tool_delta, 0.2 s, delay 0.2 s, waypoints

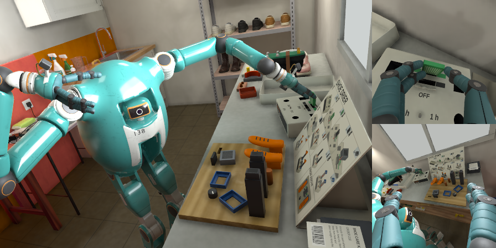R -312 199 731, 91 37 16, 3 34 -94, 126, tips 0 -75 146, 12 74 147, -12 74 147. L 444 511 1106, 74 67 -11, 2 -18 -98, 37, tips 0 28 146, 12 -29 147, -12 -24 146. Base. Camera 644, -9 44 89, 98 20 0

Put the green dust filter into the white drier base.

R501500500500500500500 L498500500500499500486t500497499i500505500m500500500 B500500500
